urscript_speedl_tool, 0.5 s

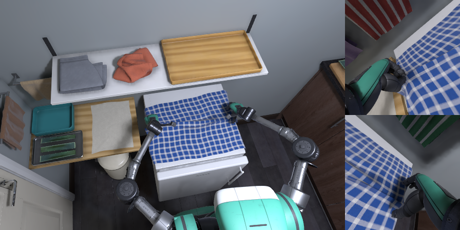R 414 1299 700, 0 100 0, -20 0 98, 84, tips 15 -3 124, 21 96 127, 4 96 125, -13 97 122, -28 98 106. L -52 1286 610, 0 100 0, 19 0 -98, 0, tips 18 -51 119, 21 -60 126, 4 -50 123, -12 -49 122, -28 -51 109. Base. Camera 1360, 4 88 47, 100 -4 0

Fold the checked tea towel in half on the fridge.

speedl(in_tool([0.003, 0.002, 0.005, 0.00, 0.00, 0.00]), a=5) # right
rq_move(30) # right
set_thumb([0.000, 0.000, 0.000]) # right
set_index([0.000, 0.000, 0.000]) # right
set_middle([0.000, 0.000, 0.000]) # right
set_ring([0.000, 0.000, 0.000]) # right
set_little([0.000, 0.000, 0.000]) # right
speedl(in_tool([0.000, 0.000, 0.000, 0.00, 0.00, 0.00]), a=5) # left
rq_move(255) # left
set_thumb([0.000, 0.000, 0.000]) # left
set_index([0.000, 0.000, 0.000]) # left
set_middle([0.000, 0.000, 0.000]) # left
set_ring([0.000, 0.000, 0.000]) # left
set_little([0.000, 0.000, 0.000]) # left
set_base([0.000, 0.000, 0.000])
